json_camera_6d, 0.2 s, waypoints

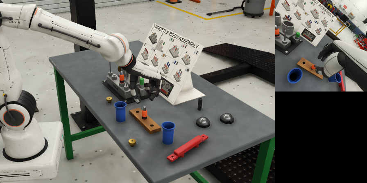R 27 23 1307, 2 86 50, 86 -28 43, 36, tips 21 38 176, 33 95 178, 9 95 178, -14 57 94, -31 55 85. Base. Camera 764, 0 -88 -48
{"arm": {"position": [0.027, 0.023, 1.307], "rotation": [-0.515, -0.422, 0.747, 0.857, -0.276, 0.435], "gripper": 0.036, "thumb": [0.021, 0.038, 0.176], "index": [0.033, 0.095, 0.178], "middle": [0.009, 0.095, 0.178], "ring": [-0.014, 0.057, 0.094], "little": [-0.031, 0.055, 0.085]}, "base": [0.000, 0.000, 0.000]}

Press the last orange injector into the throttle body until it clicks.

{"arm": {"position": [0.028, 0.036, 1.313], "rotation": [-0.514, -0.412, 0.752, 0.858, -0.275, 0.435], "gripper": 0.036, "thumb": [0.021, 0.037, 0.176], "index": [0.033, 0.095, 0.177], "middle": [0.009, 0.095, 0.178], "ring": [-0.014, 0.057, 0.094], "little": [-0.030, 0.055, 0.085]}, "base": [0.000, 0.000, 0.000]}
